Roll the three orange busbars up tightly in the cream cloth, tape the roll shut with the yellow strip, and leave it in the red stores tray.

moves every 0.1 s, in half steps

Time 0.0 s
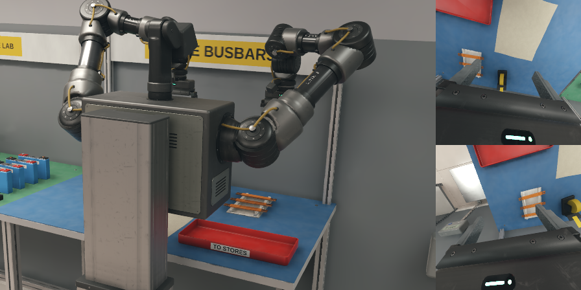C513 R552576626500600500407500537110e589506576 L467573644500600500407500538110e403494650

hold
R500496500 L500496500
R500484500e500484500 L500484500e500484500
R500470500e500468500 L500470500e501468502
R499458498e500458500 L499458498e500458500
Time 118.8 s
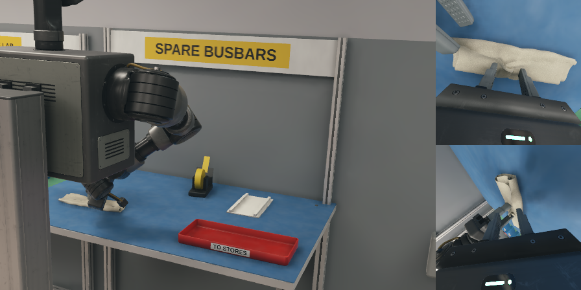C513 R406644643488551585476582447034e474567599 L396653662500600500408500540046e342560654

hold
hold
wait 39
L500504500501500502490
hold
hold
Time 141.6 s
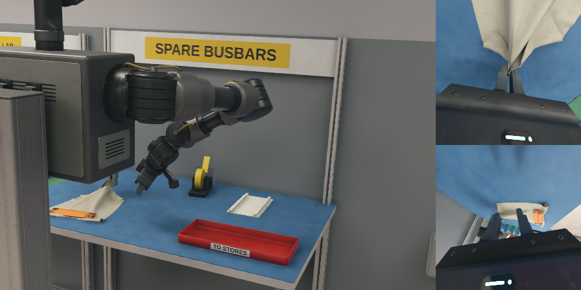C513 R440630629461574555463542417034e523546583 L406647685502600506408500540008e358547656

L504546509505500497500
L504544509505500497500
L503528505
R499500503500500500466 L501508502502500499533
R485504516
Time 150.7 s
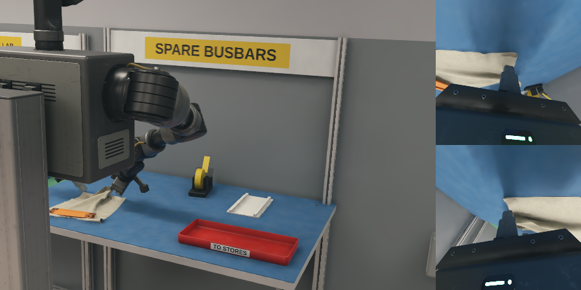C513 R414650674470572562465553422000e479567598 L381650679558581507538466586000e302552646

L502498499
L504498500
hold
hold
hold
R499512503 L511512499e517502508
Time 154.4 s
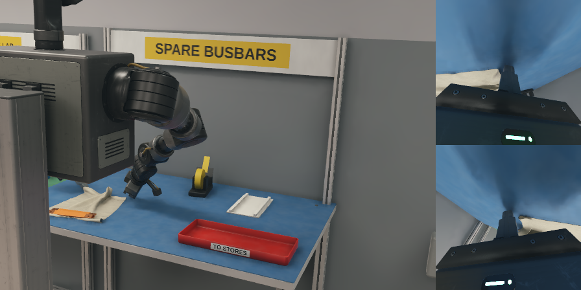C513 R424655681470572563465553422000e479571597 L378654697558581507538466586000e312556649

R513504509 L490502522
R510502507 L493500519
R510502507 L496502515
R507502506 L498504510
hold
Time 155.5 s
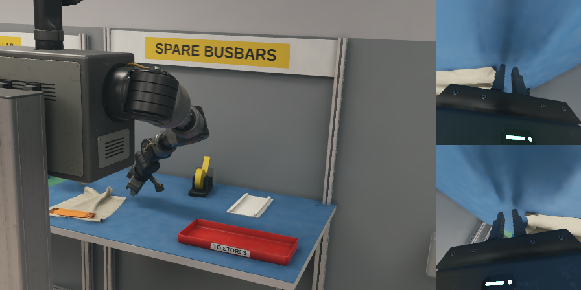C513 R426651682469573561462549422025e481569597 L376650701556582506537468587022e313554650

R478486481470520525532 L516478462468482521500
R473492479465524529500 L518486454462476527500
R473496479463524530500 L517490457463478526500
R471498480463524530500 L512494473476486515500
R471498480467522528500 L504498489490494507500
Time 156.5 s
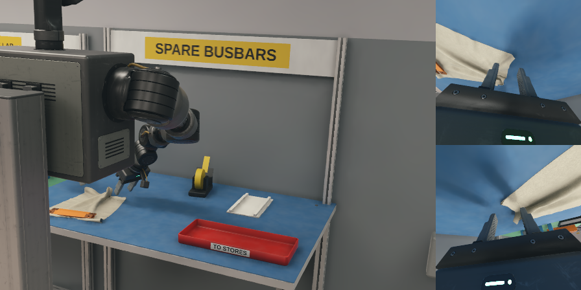C513 R417649676457581540432500426050e476569598 L380647691540591490524500597040e322547654

hold
R501498502
R503498501
hold
hold
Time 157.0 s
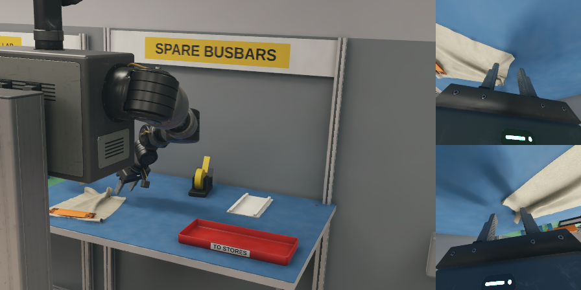C513 R417649676457581540433501426050e476569598 L380647691540591490524500597040e322547654

R500500500
R500502500500500500504 L502504499
R499514503 L509520500
R501526506 L519538502
R503530505 L516538501
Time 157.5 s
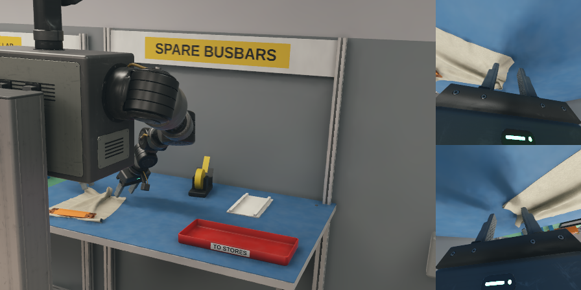C513 R417653677457581540433500426054e473571598 L383652691540591490524500597040e325551654

R501526502 L505528502
R500518500 L500518500
R499508498 L499508498
R501504497
hold
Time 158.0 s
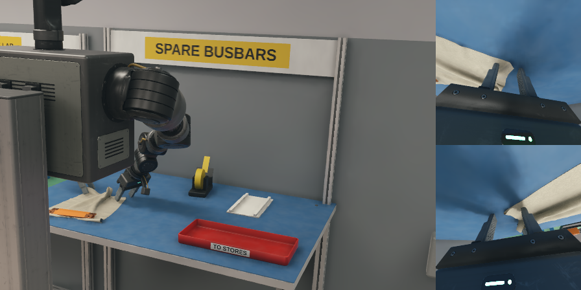C513 R417656677457581540433501426053e469573597 L383656691540591490524500597040e327554654

L501502502
hold
R500504500499500498460 L500500500500500500460
R500504500499500498460
R500504500499500498460
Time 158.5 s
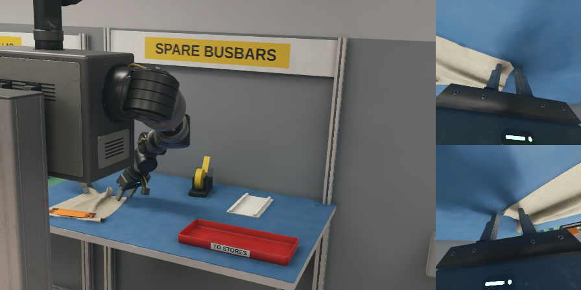C513 R417656677456581540433500426034e469573597 L383656691540591490524500597022e327554654

R503504501499500498460
R505504502
hold
hold
hold
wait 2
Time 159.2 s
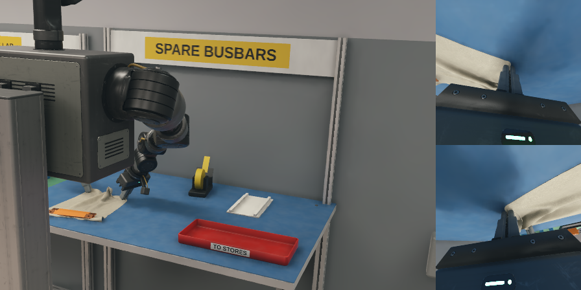C513 R417656677457581539433500426002e469573597 L383656691541591490524500597002e327554654

R508496503 L500496504
R511482506 L498484510
R513474505 L496476511
R512474501e527480505 L495476509
R511478499e524482504 L494478507
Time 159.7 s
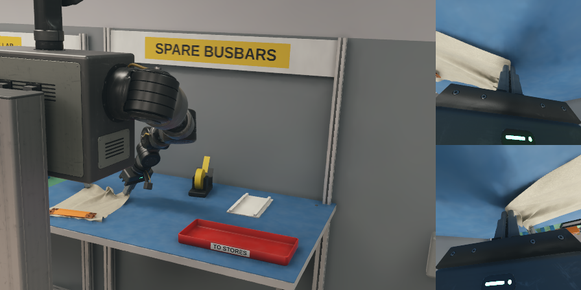C513 R419651678457581539433500426002e473570598 L382651693540591490524500597002e326551654

R509480500 L494480507
R509486500 L496486506
hold
hold
hold
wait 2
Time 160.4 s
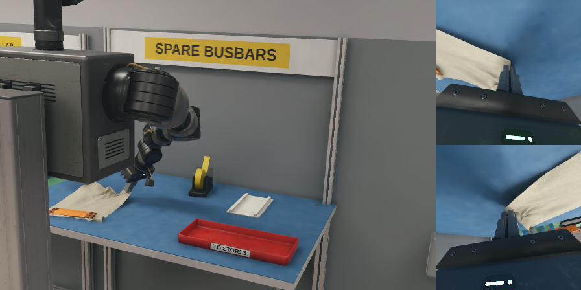C513 R421648677457581539433500426002e476568598 L381649694540591490524500597002e326550654

R515500509508498494500 L508498518509502496500e504496505
R528500518514498487500 L517498536517504494500
R535500523515498484500 L521498541522504494500
R537500523517498484500 L521500541523504494500
R536498521517498484500 L519498542523504494500
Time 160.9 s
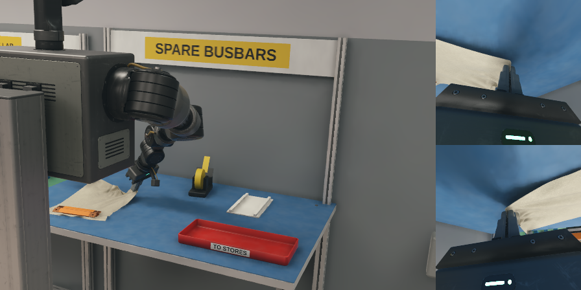C513 R427648682465581547435515426002e479567598 L385648702544590501527485595002e327550655

R533498520517498484500 L521496541522504494500
R531494519517498484500 L520494539522502494500
R530490517515498484500 L516490535522502494500
R526486514511498486500 L513482527519504493500
R519478509508498490500 L511474519513504494500
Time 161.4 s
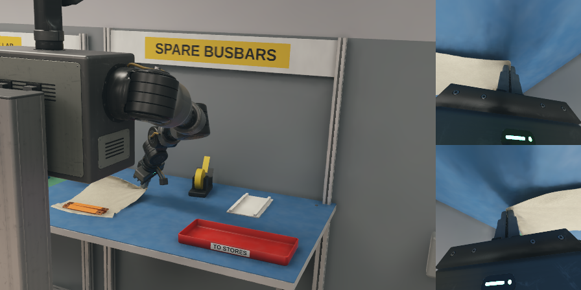C513 R435647686474578557440533427002e482565598 L389646711549586515529467590002e327551654

R510468502503498497500 L504464509
R505458496498496501500 L499454498498502501500
R499452489496496500500e520458506 L496444491496502502500
R499448487494498501500e519452507 L494440487495502503500
R495446485494498501500 L493440485495502503500
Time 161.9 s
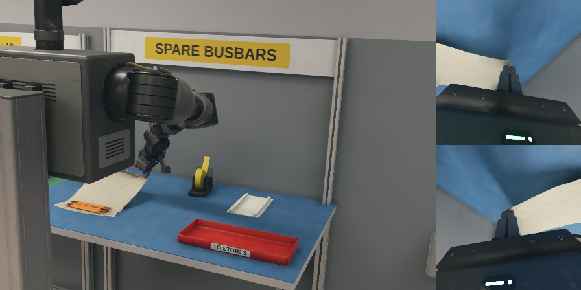C513 R436635685474579556443534426002e488557599 L390633712550585516531466589002e323543655

R492446484494496501500 L492442482495502503500
R493448479493496503500 L488442479493500503500e485450496
R491450476489496505500 L488444475489500505500
R489450472487496506500 L487444471489502505500
R488452468487498506500 L484448465487502506500
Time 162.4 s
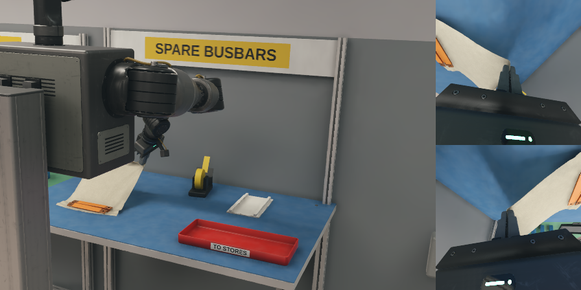C513 R433621680470582549444527421002e492546600 L387618706548588509532473591002e318531653

R488450468487496506500 L484446465486502504500
R486452469487496506500 L482446466486502504500
R486454469487496506500 L484448465486502504500
R488456468486496504500 L484452465487502506500
R488460468486496504500 L485456467487502506500
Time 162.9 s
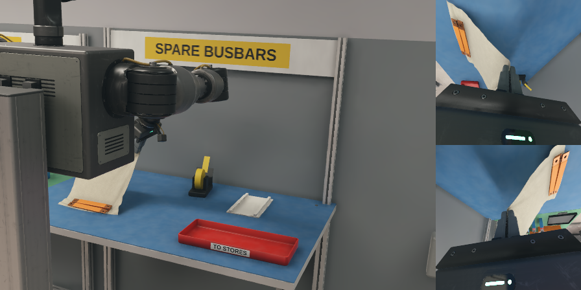C513 R430608671464585539446515417002e495538599 L383604696544590498535485593002e313522651

R488464468486496504500 L485460467487502506500
R488466470486496504500 L485462467487502506500e500468491
R489466472489496505500e503476497 L486464469486502504500
R490466474489494505500 L487464473486502504500e504476494
R491464480488494503500 L489462476489502505500
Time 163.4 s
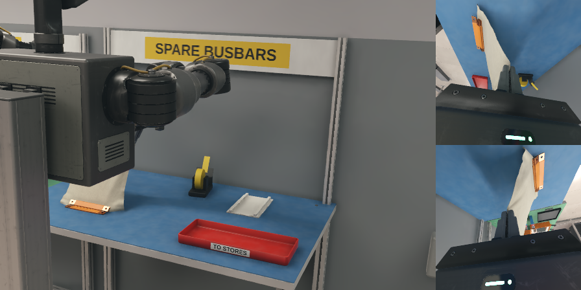C513 R426599664459587529449504414002e496531599 L379594688541590487537496593002e312515649

R492466484 L492462482
R493470485497498499500 L492468484496500502500
R496466491499496498500 L495466489
R498468492 L496466491498502501500
R497466493497498499500 L497464493
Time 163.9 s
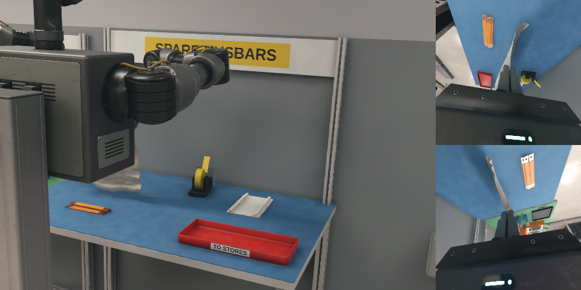C513 R425590661458588525451501413002e496525599 L378584685539591485537499593002e310509647

R499466494497498499500 L499464494
R499468494499496498500 L499466494500502500500
R498468496 L497466495
R497466495499498498500 L497466495
R497468495499496498500 L497468495
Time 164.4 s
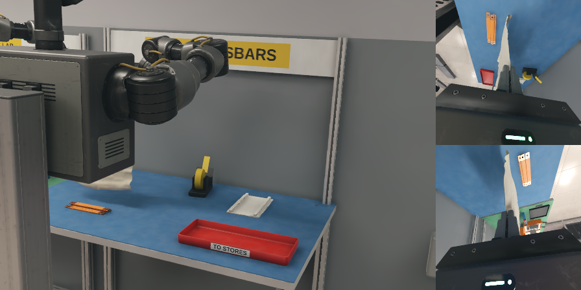C513 R424581660459588523453501412002e494518598 L377575683539591484538499592002e309505645

R498480496 L497480495
hold
hold
L501500502
hold
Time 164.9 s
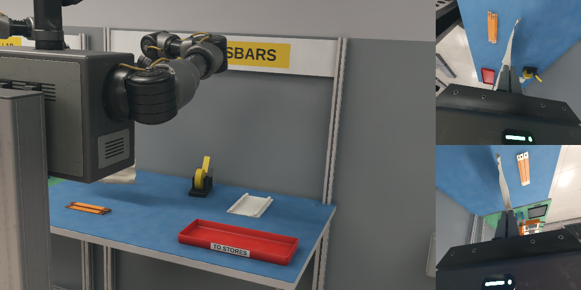C513 R424578659459588522454501411002e494517598 L377572683539591484539500592002e309504644

R502500499
hold
hold
hold
hold
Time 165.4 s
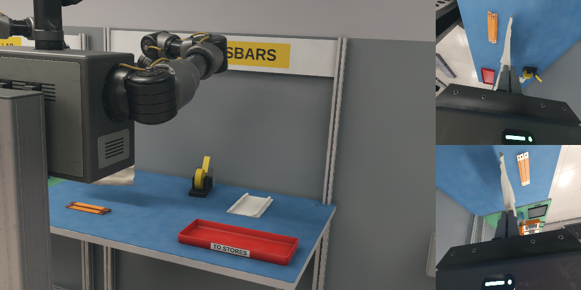C513 R424578659459588522454501411002e494517598 L377572683539591484539499592002e309504644

hold
hold
hold
hold
hold
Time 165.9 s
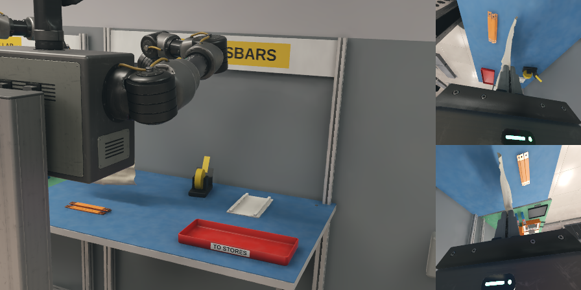C513 R424578659459588522454501411002e494517598 L377572683539591484539500592002e309504644

hold
hold
hold
hold
hold
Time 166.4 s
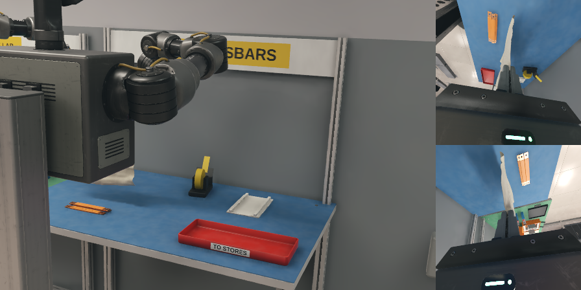C513 R424578659459588522454501411002e494517598 L377572683539591484539500592002e309504644

hold
hold
hold
hold
hold
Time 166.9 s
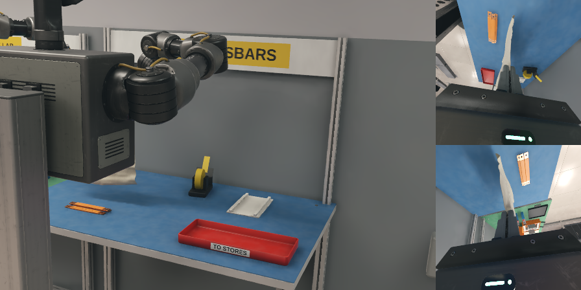C513 R424578659459588522454501411002e494517598 L377572683539591484539500592002e309504644

hold
hold
hold
hold
hold
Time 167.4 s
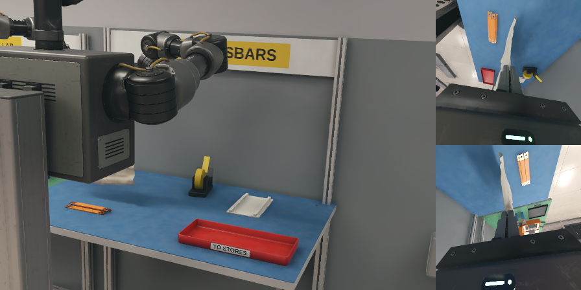C513 R424578659459588522454501411002e494517598 L377572683539591484539500592002e309504644

hold
hold
hold
hold
hold
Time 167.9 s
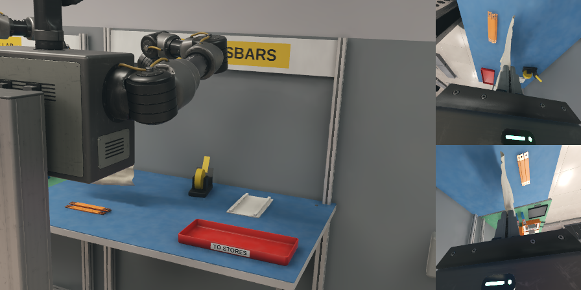C513 R424578659459588522454501411002e494517598 L377572683539591484539500592002e309504644

hold
hold
hold
hold
hold
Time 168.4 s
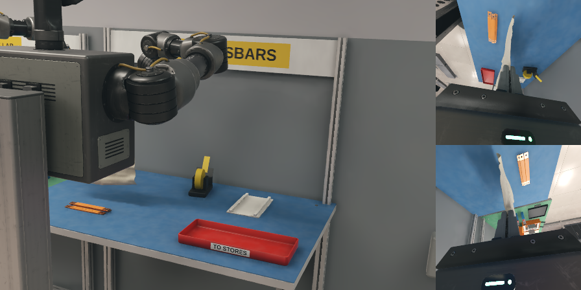C513 R424578659459588522454501411002e494517598 L377572683539591484539500592002e309504644

hold
hold
hold
hold
hold
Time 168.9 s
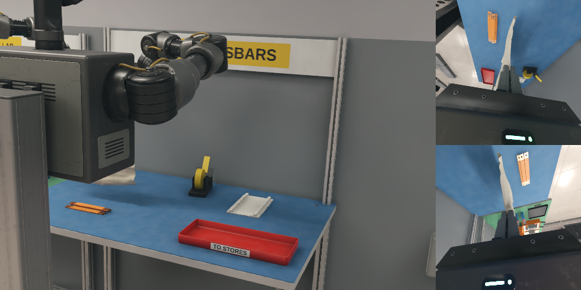C513 R424578659459588522454501411002e494517598 L377572683539591484539500592002e309504644

hold
hold
hold
hold
hold
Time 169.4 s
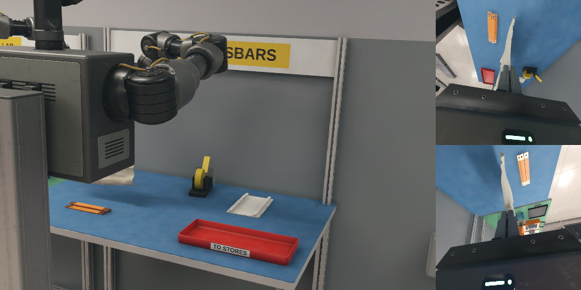C513 R424578659459588522454501411002e494517598 L377572683539591484539500592002e309504644

hold
hold
R522502468496500500500 L522500466496502502500e504492498
R544506433492498502500 L545500431495502503500
R557506419490496502500 L555496415494502505500
R561506417490496502500 L559496413493502503500
